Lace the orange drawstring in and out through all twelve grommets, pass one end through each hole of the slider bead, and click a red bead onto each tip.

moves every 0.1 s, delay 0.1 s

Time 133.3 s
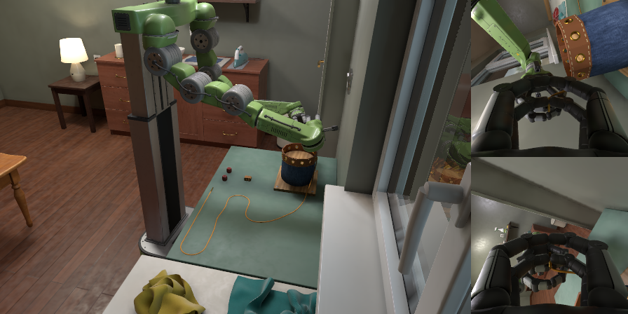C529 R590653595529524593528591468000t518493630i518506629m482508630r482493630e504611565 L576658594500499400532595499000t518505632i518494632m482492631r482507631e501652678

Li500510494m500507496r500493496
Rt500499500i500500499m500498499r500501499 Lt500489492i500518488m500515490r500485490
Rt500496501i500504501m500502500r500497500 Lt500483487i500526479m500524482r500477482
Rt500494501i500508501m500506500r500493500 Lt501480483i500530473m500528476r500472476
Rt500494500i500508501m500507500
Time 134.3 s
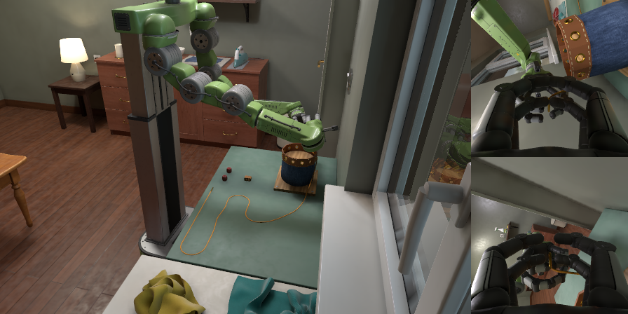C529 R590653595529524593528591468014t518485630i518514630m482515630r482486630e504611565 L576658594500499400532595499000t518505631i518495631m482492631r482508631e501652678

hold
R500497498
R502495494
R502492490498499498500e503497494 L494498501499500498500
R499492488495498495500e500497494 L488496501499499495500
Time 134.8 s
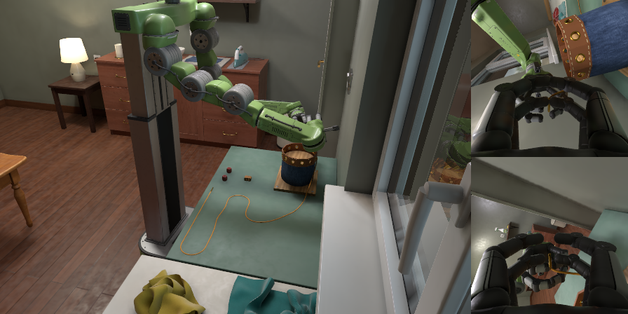C529 R591653594529524593528591468014t518485630i518515630m482515630r482485630e505610564 L576658594500499400532595499000t518505631i518495631m482492631r482508631e501652678

R494493487491496490500e497500496 L482490502498497488500
R489491487487495486500 L480480503497496480500
R485494487484493483500 L481476502496494474500
R483494487482491480500 L486475501495492469500
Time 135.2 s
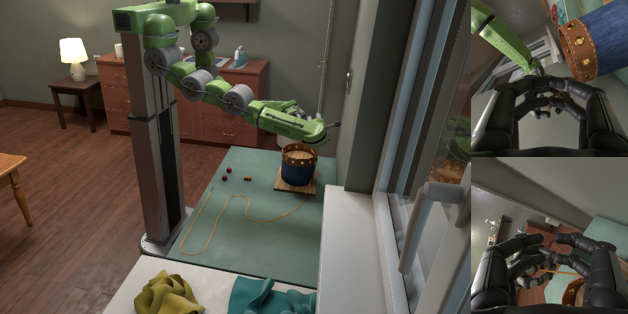C529 R590650588528531591540582460014t518485630i518515630m482515630r482485630e504611562 L570654595503497400546589498000t518505631i518495631m482492631r482508631e494654679

R484494487482489478500 L496477498495491466500
R484495487482487479500 L506481496495490465500
R485495487481486479500 L518485493495488465500
R486495488481485479500 L527490490495487466500
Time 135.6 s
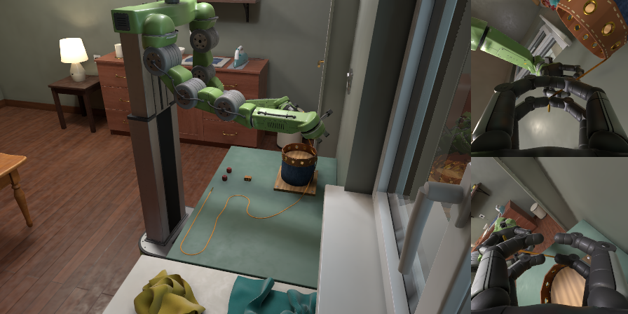C529 R583649582527546585567554450014t518485630i518515630m482515630r482485630e497616563 L568645594512487402581558502000t518505631i518495631m482492631r482508631e488657680

R485496490482483480500 L533490489496487469500
R485496491482482481500 L536489491496487472500
R486496492482481481500 L529479499497491481500
R487497493483481482500 L515466508
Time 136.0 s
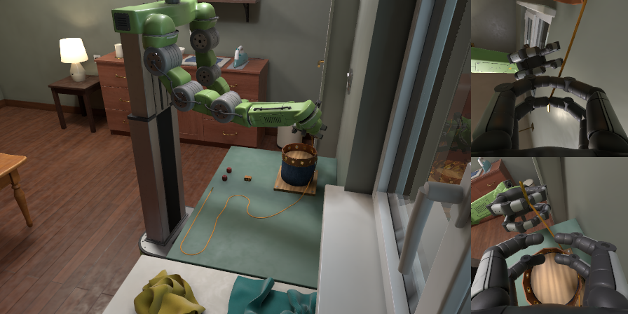C529 R578648577524560577589518458014t518485630i518515630m482515630r482485630e494619564 L582640590520474406597518515000t518505631i518495631m482492631r482508631e496655676

R487497494483480482500 L504456514500498498500
R486497496483479483500 L500454515
R486497497484478484500 L500454515
R488498497484477485500 L502454515
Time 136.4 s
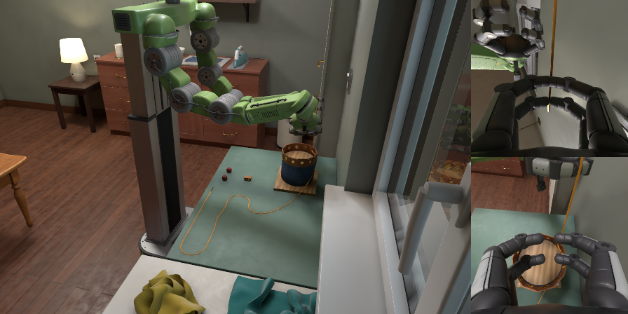C529 R574647574522570568597490480014t518485630i518515630m482515630r482485630e492621565 L586627593522471407598511519000t518505631i518495631m482492631r482508631e499653676

R489499497484476486500 L502455515
R489500498485476486500 L502455514
R489500500485475487500e497496508 L501455515e508494500
R489500501485475488500 L500454515
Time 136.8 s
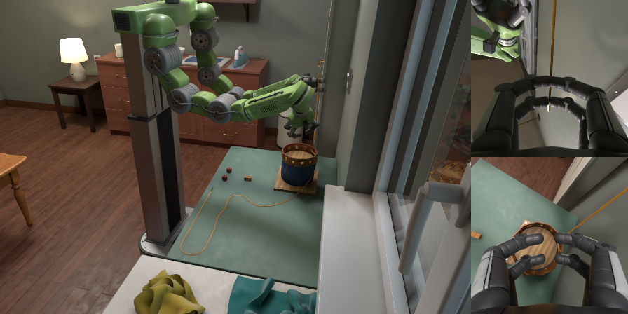C529 R568647572517581556592466521014t518485630i518515630m482515630r482485630e491621568 L587607600522471407597511519000t518505631i518495631m482492631r482508631e503650677

R489499502485474489500 L501454515
R490501503486474490500 L501455515
R491501504486473491500 L501455515
R490502505486473492500 L501455514
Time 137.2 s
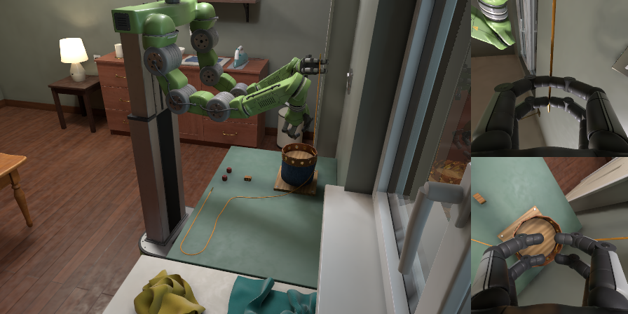C529 R564648572514589543570460559014t518485630i518515630m482515630r482485630e489621572 L588589606522471407597511519000t518505631i518495631m482492631r482508631e509645678

R490501506487472493500 L501454514
R491502507487472494500 L501453515
R491502508487471494500 L500453516
R492503509487471495500 L500454516
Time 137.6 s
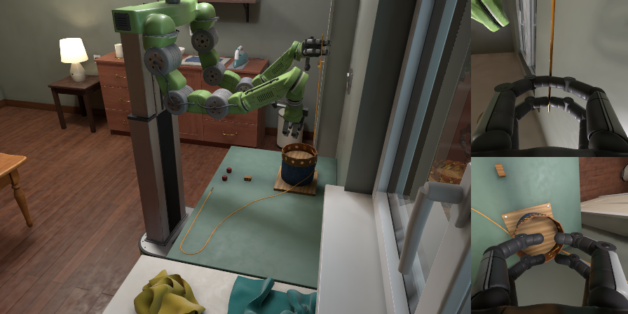C529 R561649573509595530537468587014t518485630i518515630m482515630r482485630e487619577 L589571611522471407598511519000t518505631i518495631m482492631r482508631e516638679

R492503509487471497500 L500456515
R493504511487471498500 L501456514
R494505511488472500500 L501455514
R494504511490474500500 L501455514500500500500
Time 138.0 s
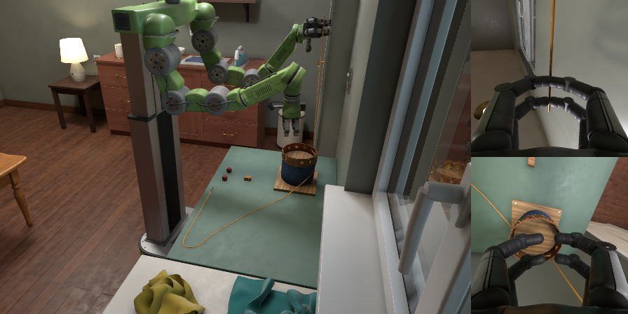C529 R558651577505599515496485599014t518485630i518515630m482515630r482485630e485619583 L590553617522471407598511519000t518505631i518495631m482492631r482508631e525628681

R494503510491478501500 L501455515
R495502508493482501500 L500455514
R496502506495487501500 L499454515
R497501504497491500500 L500455514
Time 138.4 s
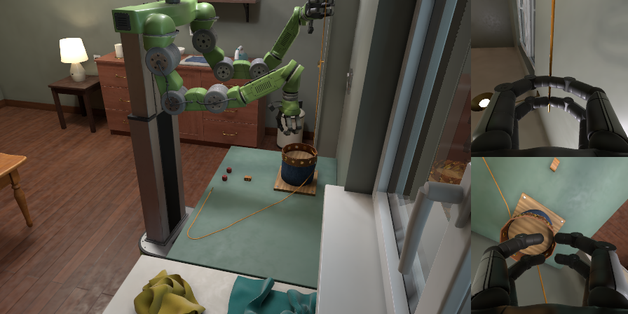C529 R556653580501600503464497593014t518485630i518515630m482515630r482485630e484618588 L591534623521471407598511519000t518505631i518495631m482492631r482508631e532615684

R498500502498496500500 L500455514
L500456513
L500462512
R498499500500500500500 L500470509
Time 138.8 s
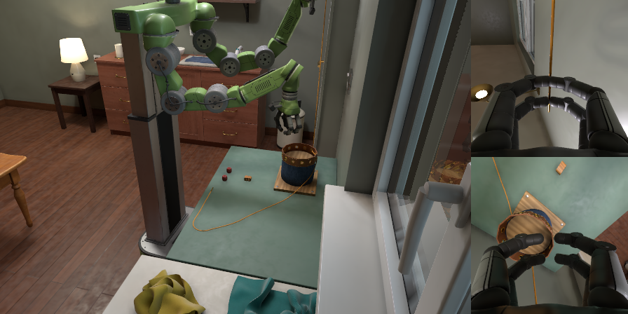C529 R556653581500600500457500590014t518485630i518515630m482515630r482485630e484619589 L592516629521472406598511519000t518505631i518495631m482492631r482508631e538600687

L499482505
L498492502
hold
hold
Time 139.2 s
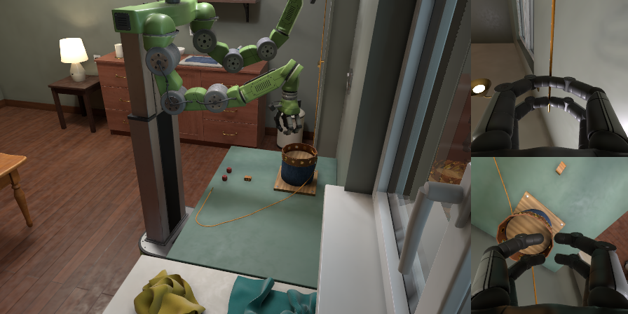C529 R556653582500600500457500590014t518485630i518515630m482515630r482485630e484619589 L592508632521471407598511519000t518505631i518495631m482492631r482508631e540593689

hold
hold
R499499499
R500500498 L497499498
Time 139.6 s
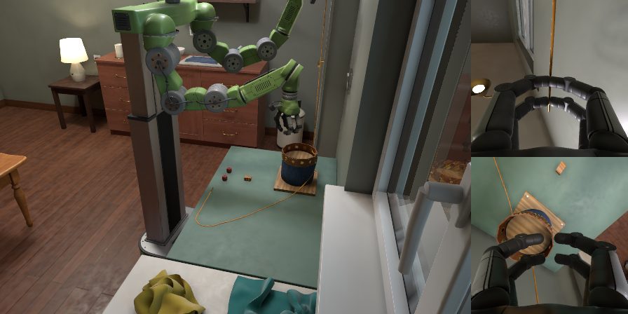C529 R556653582500600500457500590014t518485630i518515630m482515630r482485630e484619589 L592508632522471407598511519000t518505631i518495631m482492631r482508631e540593689

hold
hold
hold
R498499500
Rt500500501i500501501m500500501r500499501
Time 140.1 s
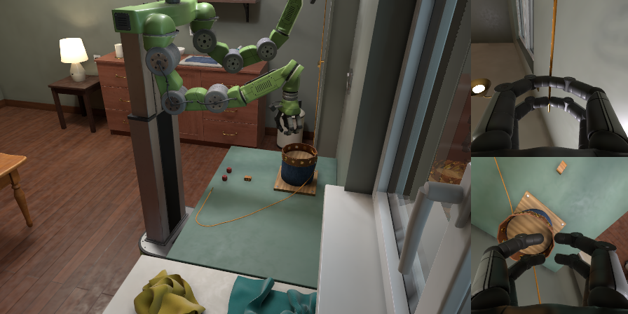C529 R557654581500600500457500590014t518485630i518515630m482515630r482485630e485619589 L592508631522471407598511519000t518505631i518495631m482492631r482508631e540593689

Rt500492508i500508508m500508508r500492508
Rt500474516i500527516m500527516r500473516
Rt500456516i500543516m500543516r500457516
Rt500453508i500549508m500548508r500451508
Rt500470501
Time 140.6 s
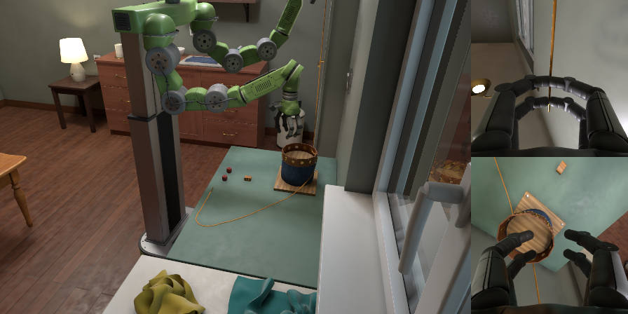C529 R556654581500600500457500590064t518460647i518539646m482539646r482461646e484619589 L592508631522471407598511519000t518505631i518495631m482492631r482508631e540593689

Rt500484497i500518497m500518497r500482497
Ri500506498r500494498
Rm500503499
hold
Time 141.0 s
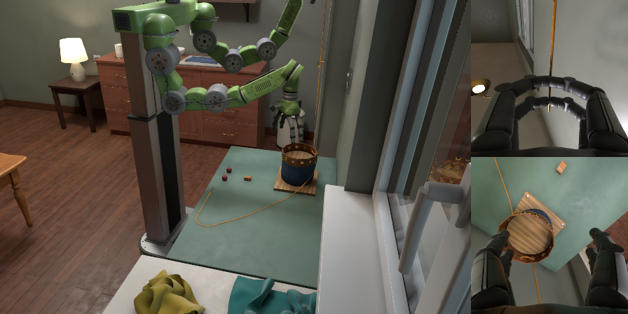C529 R556654581500600500457500590126t518427647i518573647m482573647r482427647e484619589 L592508631522471407598511519000t518505631i518495631m482492631r482508631e540593689

hold
L498490499
L498479499
L497468499
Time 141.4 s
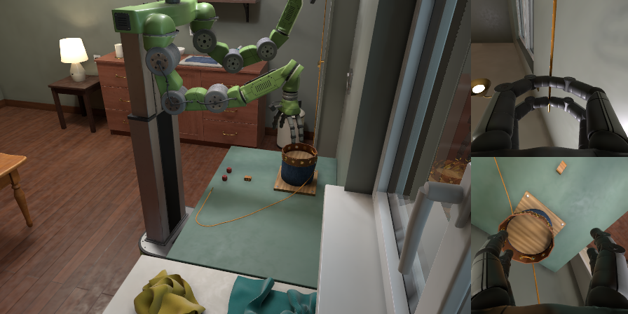C529 R556654581500600500457500590126t518426646i518574647m482574646r482426646e484619589 L592507631522471407598511519000t518505631i518495631m482492631r482508631e540592689

L497463500
L497466500
L497474500
L498486500
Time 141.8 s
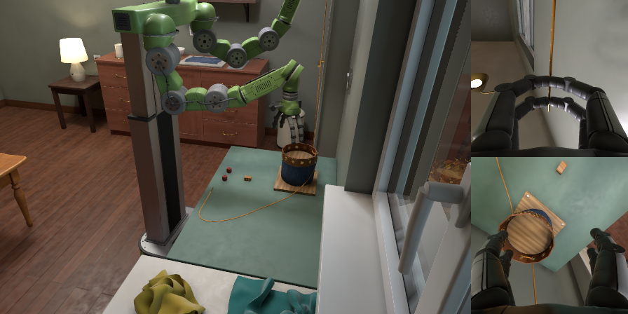C529 R556654581500600500457500590126t518426646i518574647m482574646r482426646e484619589 L592494631521472406598511519000t518505631i518495631m482492631r482508631e542579689

hold
hold
hold
hold
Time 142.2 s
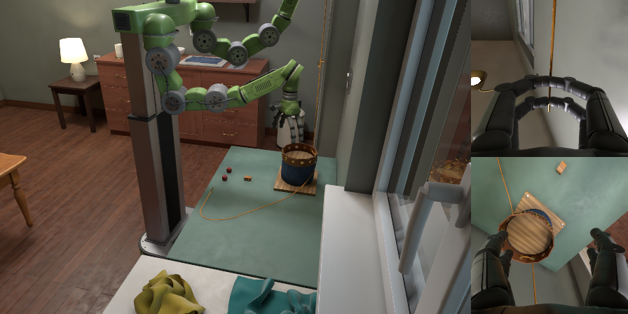C529 R556654581500600500457500590126t518426646i518574647m482574646r482426646e484619589 L592491631521471407598511519000t518505631i518495631m482492631r482508631e542576689

B500494500
B500480499
B501464498
B501452497
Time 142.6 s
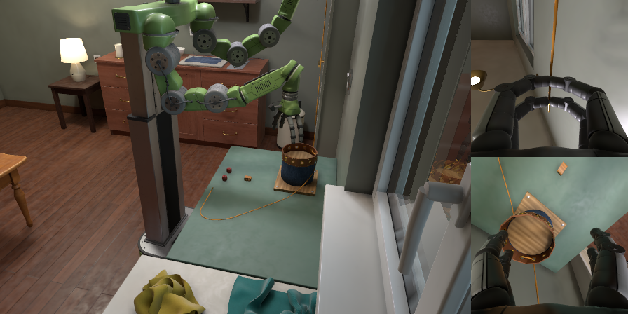C529 R556653580500600499457501590126t518426646i518574647m482574646r482426646e483619586 L592491631522471407598512519000t518505631i518495631m482492631r482508631e541576686

B501446496
B501445496
B501452497
B501464498
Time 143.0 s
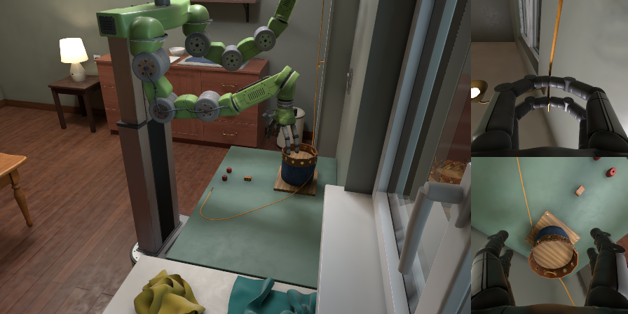C529 R548654556500600500458500591126t518426646i518574647m482574646r482426646e476619565 L583491605520472406598511518000t518505631i518495631m482492631r482508631e535576664

B500481499
hold
hold
hold
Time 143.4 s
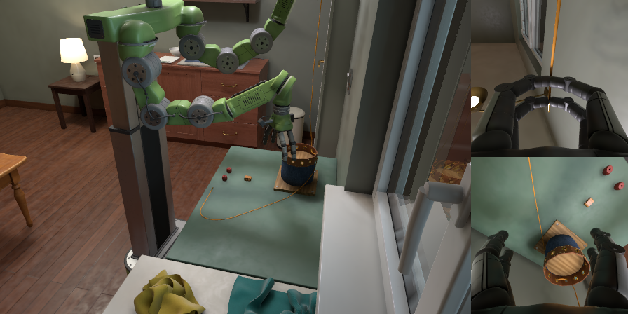C529 R544654546500600501458499591126t518426646i518574647m482574646r482426646e473619556 L580491595520472406598511518000t518505631i518495631m482492631r482508631e531577656

hold
hold
hold
hold
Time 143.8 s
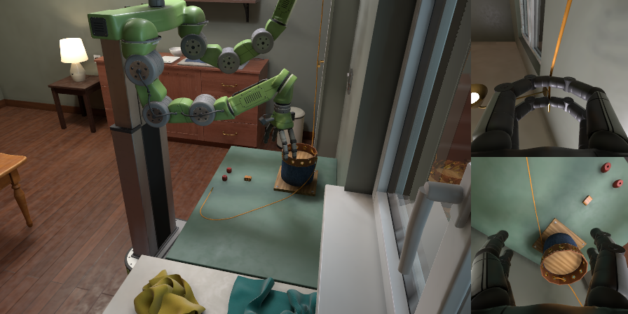C529 R545654548500600500458500591126t518426646i518574647m482574646r482426646e473619557 L581491598520471406598511518000t518505631i518495631m482492631r482508631e532576656

hold
hold
hold
hold
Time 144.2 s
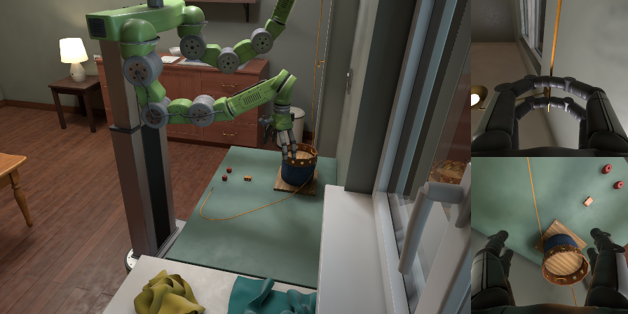C529 R545654548500600500458500591126t518426646i518574647m482574646r482426646e473619556 L581491597520471406598511518000t518505631i518495631m482492631r482508631e531576656

hold
hold
R501500502501498499500t500503500i500498500m500498500r500502500 L497508499503500499500
R503500505501496499500t500509500i500493500m500492500r500508500 L498519500507500499500
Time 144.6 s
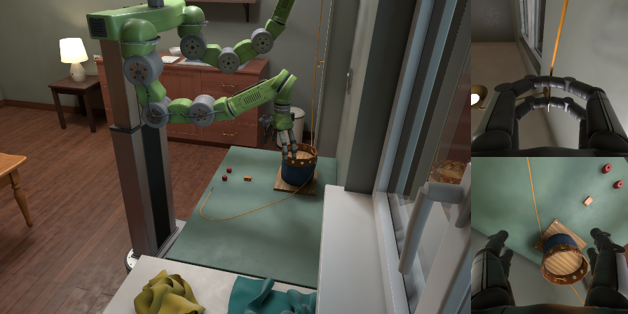C529 R545654548500600500458500591126t518426646i518574647m482574646r482426646e473619556 L581491597520471406598511518000t518505631i518495631m482492631r482508631e532576656

R505500507502496499500t500513500i500488500m500488500r500512500 L500533502512501498500
R505500507502496499500t500511500i500489500m500488500r500512500 L501543502516501498500
R507501508502495498500t500508500i500489500m500489500r500511500e506499501 L501552501518502497500
R508501510502493498500t500505500i500489500m500488500r500512500e506497502 L500556500520502497500
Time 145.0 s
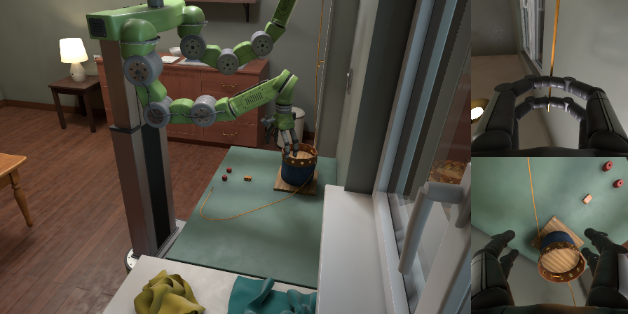C529 R547654550501600502454499589111t518437646i518564647m482564647r482436647e474619557 L581501598519482404598507518000t518505631i518495631m482492631r482508631e531580657

R509501511503492498500t500504500i500489500m500488500r500512500e506497502 L500559500520503497500
R511501512503491497500t500505500i500489500m500488500r500512500e508499502 L499559500520503496500e499507500
R512501512503491497500t500506500i500489500m500488500r500512500 L500559500520504496500
R512501513503491497500t500508500i500488500m500488500r500512500e507497502 L500558500519504496500
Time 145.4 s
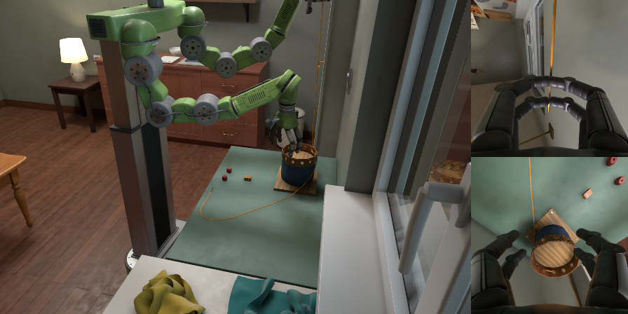C529 R551655555503600506444497583088t518446647i518549647m482548647r482452647e477618558 L582528598516510402599497516000t518505631i518495631m482492631r482508631e530587658

R513502515504490496500t500509500i500488500m500488500r500512500e506496502 L500559500518504497500
R514502516504489495500t500509500i500488500m500488500r500512500 L500559500518504497500
R514503516504489495500t500509500i500488500m500488500r500512500 L500559500517505497500
R515501516504489495500t500510500i500488500m500488500r500512500 L501558500517505496500
